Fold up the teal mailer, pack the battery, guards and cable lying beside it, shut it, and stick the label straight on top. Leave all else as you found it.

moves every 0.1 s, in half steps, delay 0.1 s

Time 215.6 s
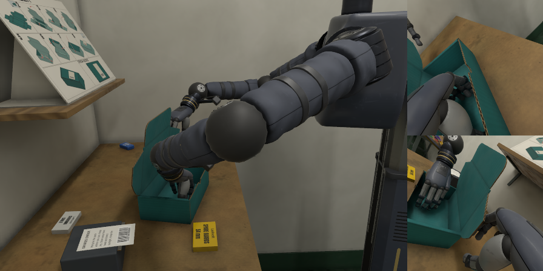C518 R474593508479594473443466425032t515523625i523570625m506570625r490541566l479539559e566560578 L482620451499600501482501402071t517498624i522413625m504411625r488410622l472408608e510540365

R522504458494534504500
R514504456493534505500i501502501
R507504457495534506500
R502504459495534506500i501502501
R494506462496536509500
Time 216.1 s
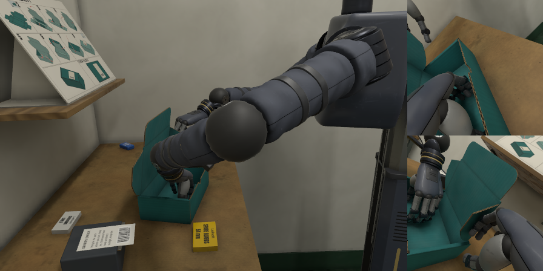C518 R480593498466591477424459449031t515523625i523569626m506570625r490541566l479539559e573572573 L482620451499600501482501402071t517498624i522413625m504411625r488410622l472408608e510540365

R489508464496536509500i501502500
R484508464497536507500
R480506464498536508500
R474508466498536513500
R477510469498532513500i501502500
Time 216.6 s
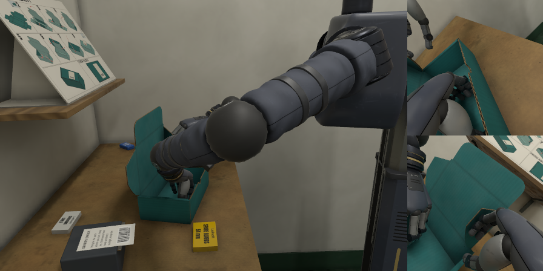C518 R478593489451586487416450478032t515523625i524569626m506570625r490541566l479539559e578590550 L482620451499600501483501402071t516498624i521413625m504411625r488410622l472408608e510540366

R507508486501512503500e516518472
R539502506501492494500i500502500
R562494514502488492500
R566488509501492494500
R541494502502496496500i500499500
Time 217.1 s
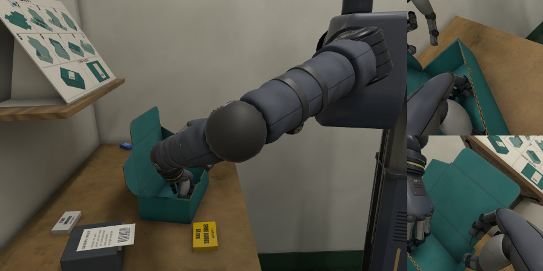C518 R488592488450586488416449481033t515523625i524572625m506570625r490541566l479539559e586591552 L482620451499600501482501402071t516498624i521413625m504411625r488410622l472408608e511540365

R509502500
hold
hold
hold
hold
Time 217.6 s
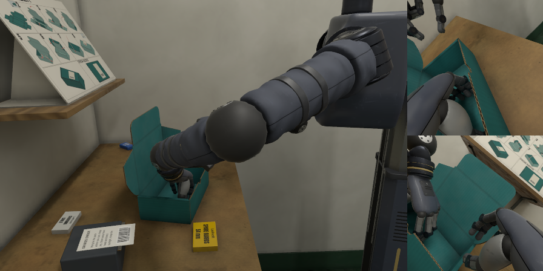C518 R492591488451586488416450480032t515523625i524570625m506570625r490541566l479539559e587591553 L482620451499600501482501402071t516498624i521413625m504411625r488410622l472408608e510540365

R491504500
hold
hold
hold
R492504498502492496500t500492500i499508500m500508500 L503512495t499490501i499506500m500504500r500509500l500509501
R492504498505486494500t500484500i499516500m500517500 L503486495t500478500i499512500m500507500
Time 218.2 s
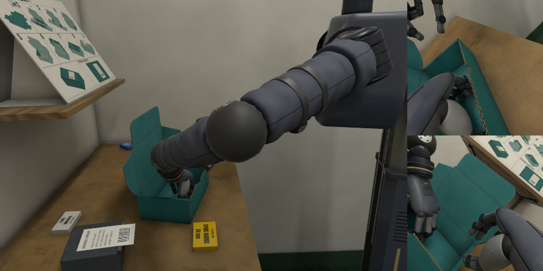C518 R491591488451587488416450479033t515523625i524571625m506570625r490541566l479539559e586591554 L482620451499600501482501402071t516498624i521413625m504411625r488410622l472409608e511540365

R494504499505484494500t500477500i500523500m500523500 L501460498t501467497i500518499m500510500e504480487
R500502500505484494500m500517500 L500440500t502467493i500518497m500512499r500506500l500505500e502468486
R504500500505484494500 L502436496t502474492i500518496m500514498r500511500l500510500e506472483
R501502498505484494500 L500440491503498499500t499510503i500500502m500504501r500505500l500506500e509476482
R496504498504484495500 L495444491i500494503m500503502r500505500l500504500e509474482
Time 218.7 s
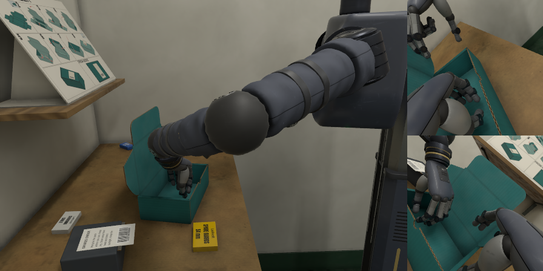C518 R491592487459590486418457464081t515499625i524595626m506594625r490541566l479539559e580585561 L482608450500600503482503402009t518457618i521438622m504428623r488425622l472424609e512533360

R498504499504484495500 L493448488503498499500m500502501r500503500l500503500
R499502502504488495500 L493466486503498499500m500503500
hold
hold
R500502500
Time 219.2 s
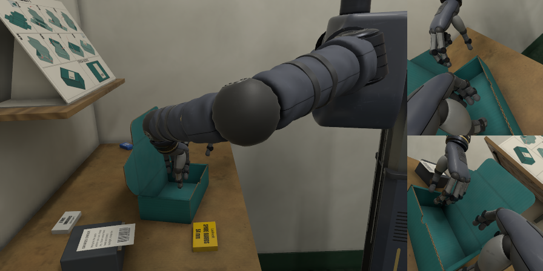C518 R490592487463592485420460454081t515499625i524595626m506595625r490541566l479539559e577581564 L481599447501600505484505401031t515476625i521430626m504430625r488429622l472427609e514530358

R500500500501498498500 L495498491502498501500
R500500500504492497500 L489492472504494500500
R499502497504488495500 L482490458507490499500
R499504497504486495500 L478488449509490500500
R499502497504484495500 L475488446511490501500
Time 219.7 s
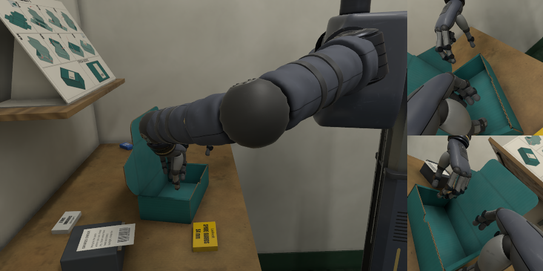C518 R490593487466593485422464448081t515499625i524595626m506595625r490541566l479539559e574578567 L478597441501600509489509401031t515476625i521430626m504430625r488429622l472428609e519530352

R498502499505484494500 L472490447511488501500
R500502500505484494500 L470490448509488500500
R500502500505484494500 L470492448510490498500
R498502499505484494500 L467494449510490498500
R499502497505484494500 L460498454509490500500
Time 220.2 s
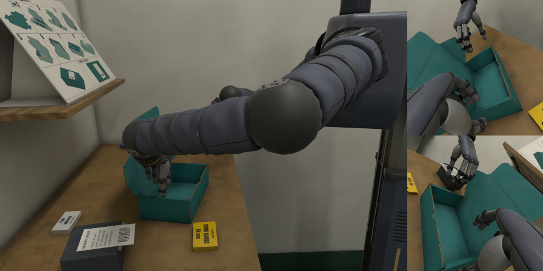C518 R490593487474595485430471435081t515499625i524595626m506595625r490541566l479539559e569571570 L470594426499598519499519402031t515476625i521430626m504430625r488429622l472428609e526530346

R499502497506484496500 L456500457509490500500e500500500
R498502499506484496500 L455500459509490500500e496500503
R498502499506480492500 L448500460508492502500
R497504496508474488500 L427502463509490500500
R496504494510470489500 L412502476507492499500
